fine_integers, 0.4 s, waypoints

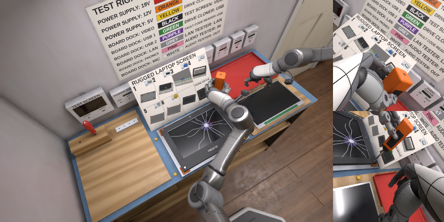R 700 -308 943, 0 -14 -99, 76 64 -9, 46, tips 12 8 133, 17 93 134, 6 47 80, -11 43 71. L 775 -129 1007, 66 -67 -33, -71 -71 1, 35, tips 14 -24 134, 26 -75 135, 7 -76 136, -11 -77 131. Base. Camera 335 300 1726, 51 -17 -85, -46 -88 -10
70029,-30788,94316,12936,27905,-1947,4563,1172,811,13289,1661,9306,13391,635,4682,8045,-1065,4324,7118,77539,-12947,100706,20801,-8539,14655,3544,1428,-2423,13367,2560,-7541,13537,717,-7633,13551,-1143,-7709,13125,0,0,0

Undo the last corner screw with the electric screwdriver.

70111,-30804,94246,12938,27912,-1950,4580,1138,812,13348,1663,9316,13391,636,4681,8036,-1063,4335,7077,77674,-12940,101612,20875,-8546,14602,2066,1930,-6732,11664,2292,-5029,12740,599,-6205,13130,-1112,-7027,12950,-3,3,0
